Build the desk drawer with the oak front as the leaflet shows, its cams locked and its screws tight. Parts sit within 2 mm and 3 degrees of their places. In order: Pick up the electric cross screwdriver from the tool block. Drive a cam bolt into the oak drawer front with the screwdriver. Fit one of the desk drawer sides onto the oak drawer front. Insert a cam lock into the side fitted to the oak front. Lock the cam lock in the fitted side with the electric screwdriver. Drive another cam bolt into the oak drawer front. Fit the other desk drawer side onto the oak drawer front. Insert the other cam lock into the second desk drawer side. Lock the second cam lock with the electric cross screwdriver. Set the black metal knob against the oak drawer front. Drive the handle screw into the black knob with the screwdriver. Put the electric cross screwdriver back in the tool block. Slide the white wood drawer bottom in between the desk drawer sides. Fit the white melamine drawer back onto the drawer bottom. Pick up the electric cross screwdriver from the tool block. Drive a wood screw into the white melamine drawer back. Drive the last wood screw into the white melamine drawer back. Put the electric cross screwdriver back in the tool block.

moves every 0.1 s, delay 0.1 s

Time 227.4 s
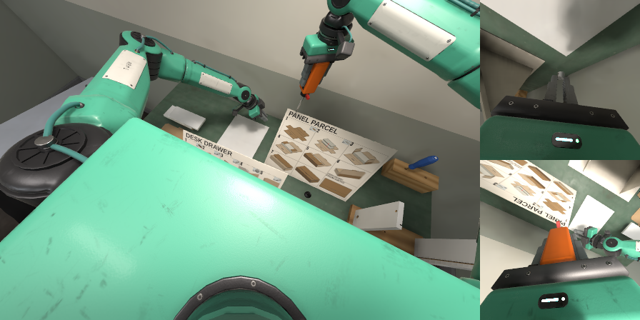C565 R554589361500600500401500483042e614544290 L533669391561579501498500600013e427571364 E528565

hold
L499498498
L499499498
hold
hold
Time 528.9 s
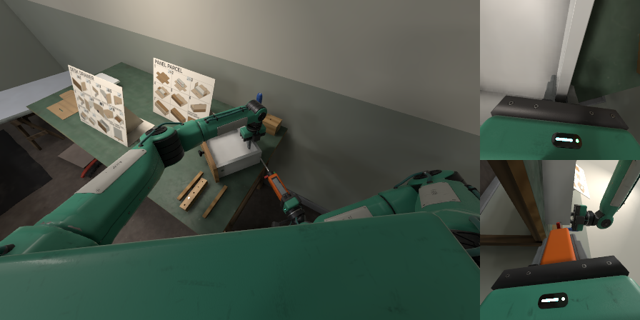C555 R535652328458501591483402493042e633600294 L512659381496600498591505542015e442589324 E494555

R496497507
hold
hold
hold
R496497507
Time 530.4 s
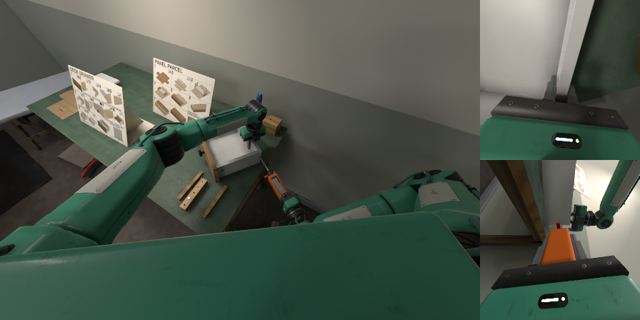C555 R535652329458501591483402493042e633600294 L512659381496600498591505542015e442589324 E494555

hold
hold
hold
hold
hold
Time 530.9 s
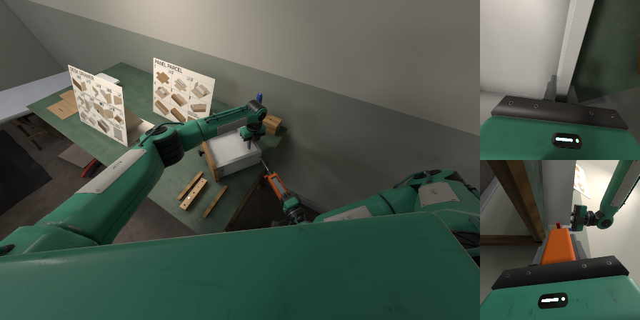C555 R535652329458501591483402493042e633600294 L512659381496600498591505542015e442589324 E494555

hold
hold
hold
hold
hold
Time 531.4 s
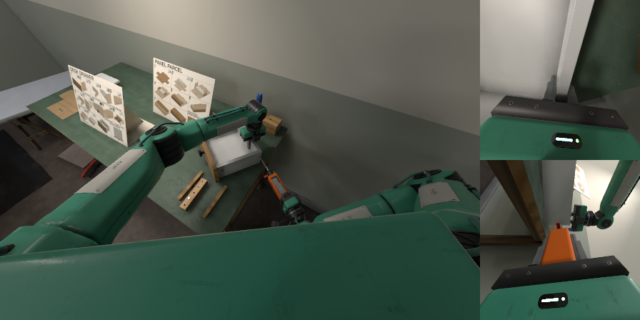C555 R535652329458501591483402493042e633599294 L512659381496600498591505542015e442589324 E494555

hold
hold
hold
hold
hold
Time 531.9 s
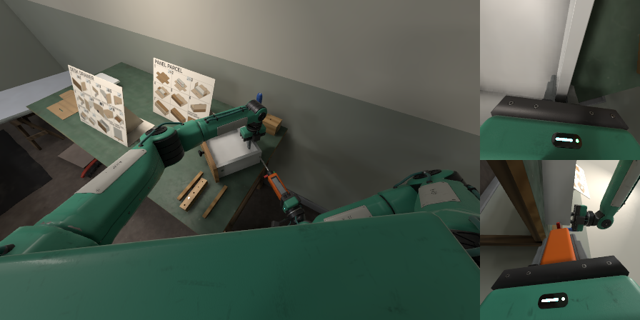C555 R535652329458501591483402493042e633599294 L512659381496600498591505542015e442589324 E494555

hold
hold
hold
hold
hold
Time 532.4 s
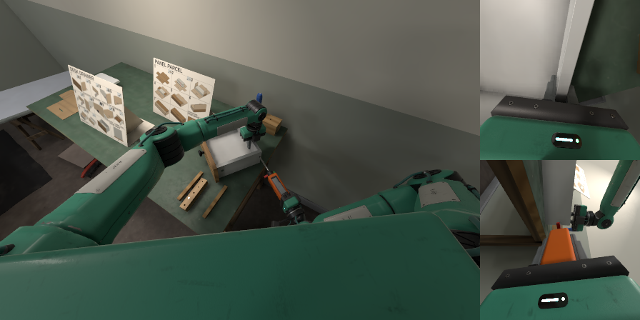C555 R535652329458501591483402493042e633599294 L512659381496600498591505542015e442589324 E494555

hold
hold
hold
R496498508
R495498509
R495497510
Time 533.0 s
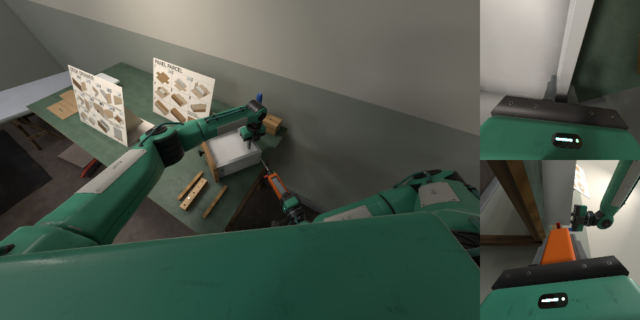C555 R534652329458501591483402493042e633600294 L512659381496600498591505542015e442589324 E494555

R495497510
R495497510
R495498510
R495497510
R495497510
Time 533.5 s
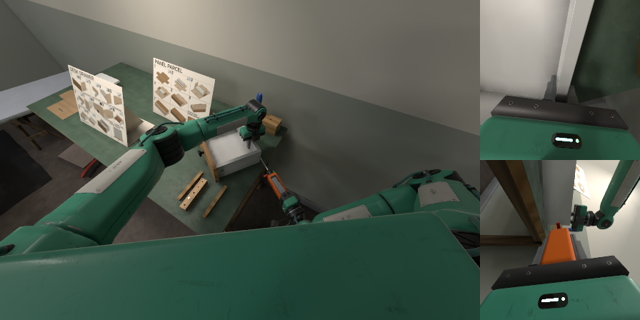C555 R534652330458501591483402493042e633600294 L512659381496600498591505542015e443589324 E494555

R494497510
R494498511
hold
R495497510
R495497510
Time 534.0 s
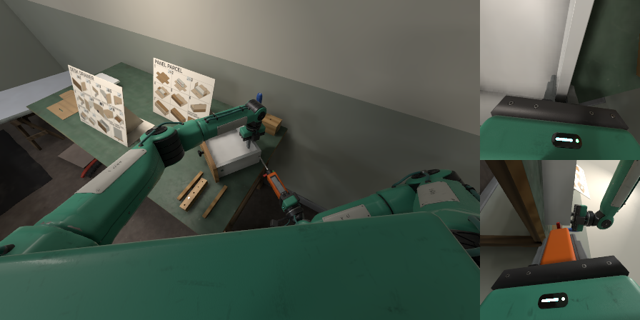C555 R534652330458500591483402493042e632600294 L511659381496600498590505542015e443589324 E494555

hold
hold
hold
hold
R495497510
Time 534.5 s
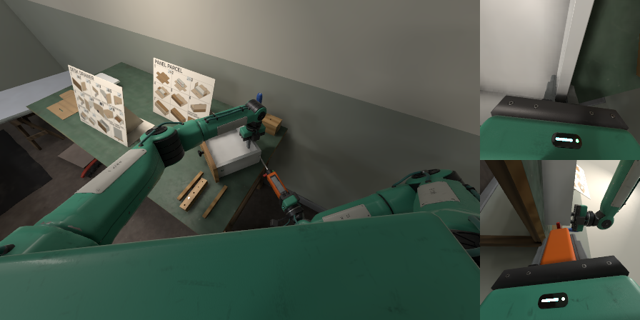C555 R534652331458501591483402493042e632600294 L511659381496600498590505542015e443589324 E494555

R495497511
hold
hold
hold
R494497511
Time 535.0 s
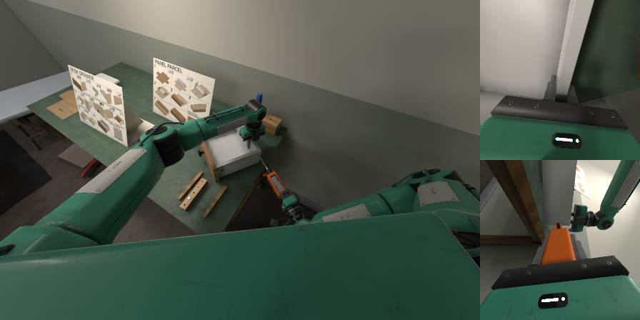C555 R534652331458501591482402493042e632600294 L511659381496600497590505543015e443589324 E494555

hold
hold
hold
hold
hold
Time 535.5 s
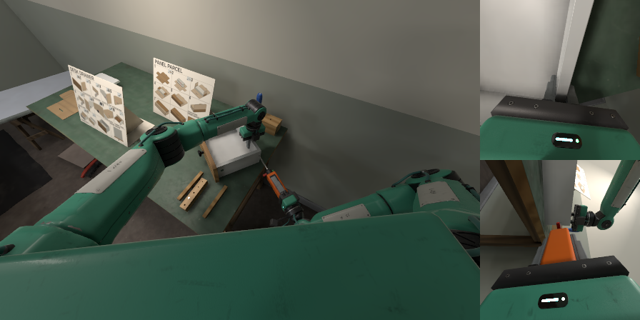C555 R534652331458501591482402492042e632600295 L511659382496600497590505543015e443589324 E494555

hold
R495497512
hold
R495497511
hold
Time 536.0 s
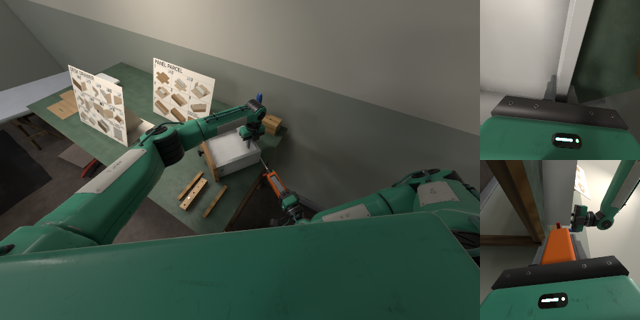C555 R534652331458501591482402492042e632600294 L511659382496600497590505543015e443589324 E494555

hold
R497497506
R499497501
R500497497
R502497494
R504498489
R507498483
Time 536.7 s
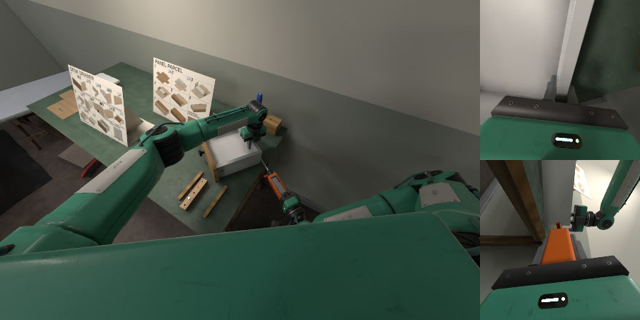C555 R535651329458501591483402494042e634599293 L513659380496600498591505541015e443589324 E494555

R509498478e505499493
R509498477
R505498485
hold
hold
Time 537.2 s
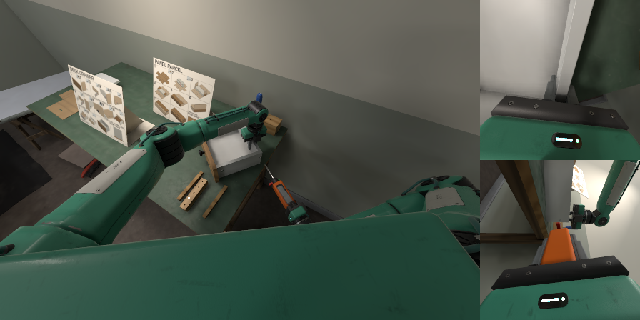C555 R539651320458501591484402494042e636599289 L513659380496600498592505540015e443589324 E494555

hold
R508500496496504499500
R518502494491509499500
R521504500487513498500 L500497499501499498500
R520506510485515497500 L500494499501499497500
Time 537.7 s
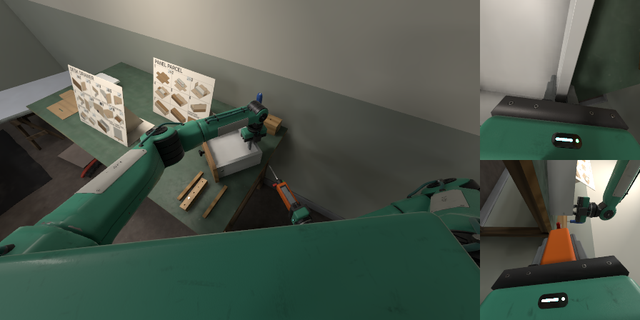C555 R544652319466510594483402504042e638598287 L513659380496600498592505540015e443589324 E494555

R518505516484517498500e501494505 L501492499
R516504517484518498500 L503492499501499497500
R515505518484518497500 L506492497
R515505519485518497500 L508492496
R513503516488515498500 L509492495
